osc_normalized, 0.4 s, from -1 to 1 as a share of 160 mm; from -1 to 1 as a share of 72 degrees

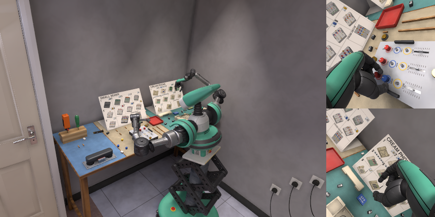R 472 -331 291, 2 1 -100, 98 18 2, 13, tips 15 28 124, 15 67 126, 7 44 74, -10 40 66, -21 39 59. L 481 200 58, 0 0 -100, -60 80 0, 14, tips 15 -26 124, 15 -67 125, 7 -44 68, -10 -41 62, -22 -40 57. Base. Camera -560 1319 1065, 52 -72 -45, -78 -62 8

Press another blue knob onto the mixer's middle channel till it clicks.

[0.000, 0.000, 0.000, 0.000, 0.000, 0.000, 0.73, 0.000, 0.000, 0.000, 0.000, 0.000, 0.000, 0.000, 0.000, 0.000, 0.000, 0.000, 0.000, 0.000, 0.000, 0.000, 0.002, -0.001, 0.007, 0.000, 0.000, 0.000, 0.67, 0.000, 0.000, 0.000, 0.000, 0.000, 0.000, -0.001, 0.000, 0.016, 0.000, 0.001, 0.017, 0.005, 0.002, 0.007, 0.000, 0.000, 0.000]
